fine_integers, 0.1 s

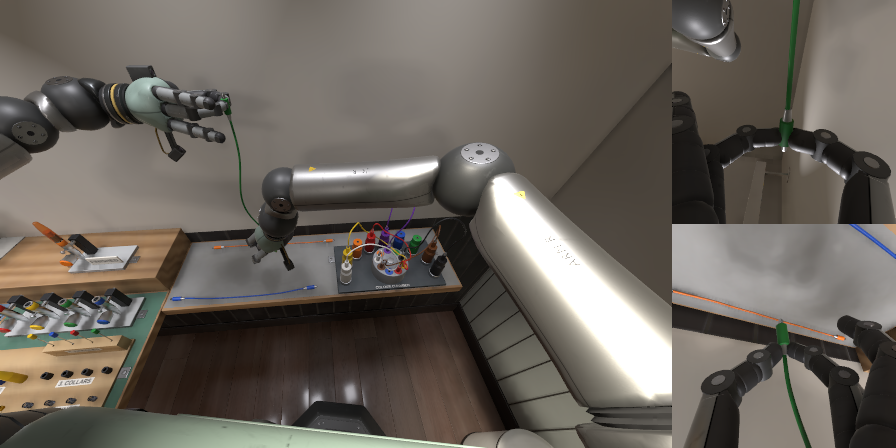R 533 224 997, 39 33 -86, -64 77 0, 1, tips 0 -10 145, 23 57 147, 0 9 147, -23 41 147. L 536 228 1370, 18 -98 -3, 98 18 -8, 4, tips 0 12 128, 23 -89 140, 0 -9 130, -23 -89 140. Base. Camera 135 12 1513, 69 5 -72, 8 -100 0
53340,22413,99709,-8920,24749,2456,134,0,-986,14468,2303,5692,14699,0,918,14711,-2303,4103,14708,53626,22784,137043,10496,13622,-11222,373,0,1248,12797,2303,-8872,14025,0,-895,12995,-2303,-8878,14021,0,0,0

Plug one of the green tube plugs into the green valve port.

53444,19300,102650,-8772,24785,2519,0,0,133,13928,2303,5688,14684,0,-693,13956,-2303,4070,14706,53525,22032,137035,9625,15436,-12234,0,0,-342,11713,2303,-8899,14007,0,1768,10882,-2303,-8861,14042,5,0,-3
